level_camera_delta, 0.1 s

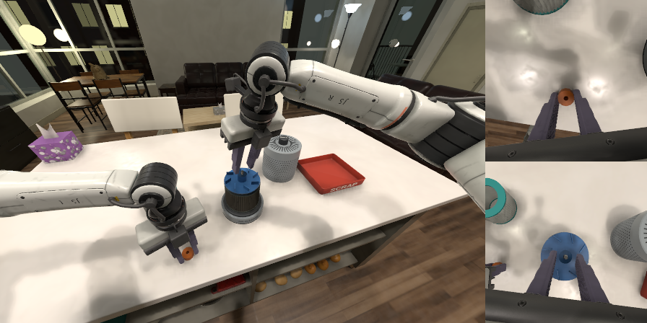R 1 288 349, -14 95 26, 87 0 49, 36. L -147 458 190, -1 100 0, 82 1 57, 28. Base. Head -5 38. Camera 473, 0 62 79, 100 0 0

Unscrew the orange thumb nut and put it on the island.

R500503500500500500500 L500500500500500500540
